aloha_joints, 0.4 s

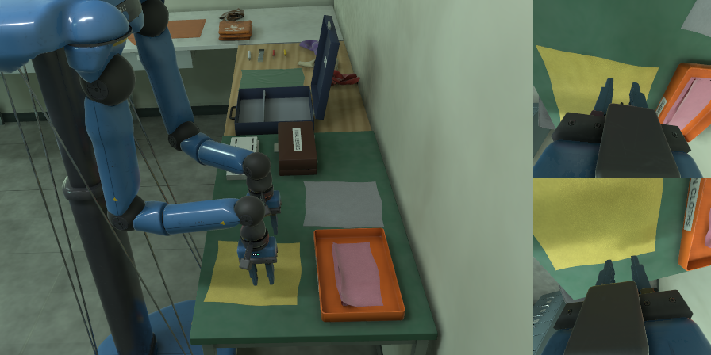R joints 9 -11 113 0 -97 -96, 385 -265 75, 10 -1 -100, 99 -5 10, 32. L joints -43 8 93 -4 -96 130, 396 -64 74, 10 0 -100, 99 -6 10, 32. Torso joints 805. Base. Camera 453 -1264 1070, -4 83 -56, 100 1 -5
[-0.757, 0.138, 1.617, -0.064, -1.683, 2.262, 0.34, 0.164, -0.187, 1.972, 0.004, -1.688, -1.680, 0.34, 0.805, 0.000, 0.000, 0.000]

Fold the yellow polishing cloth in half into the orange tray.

[-0.771, 0.104, 1.540, -0.001, -1.641, 2.282, 0.34, 0.164, -0.228, 1.886, -0.005, -1.651, -1.672, 0.34, 0.805, 0.000, 0.000, 0.000]
